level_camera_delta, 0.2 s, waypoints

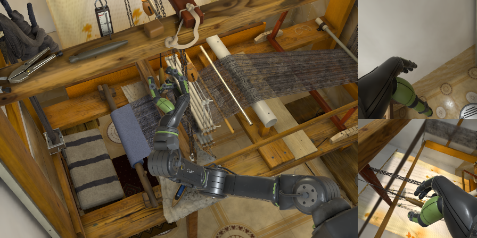R -49 782 664, -50 -40 77, 84 0 55, 39, tips 15 20 124, 21 74 126, 4 74 125, -9 32 90, -28 70 109. L 199 619 112, 0 100 0, 92 0 40, 96, tips 15 12 123, 21 -106 124, 4 -106 125, -13 -107 122, -28 -104 102. Camera 2174, 0 83 56, 100 0 0

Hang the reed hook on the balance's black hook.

R499499502500500500499t499500500i500500500m500501501r500500500l500500500 L500500500500500500500
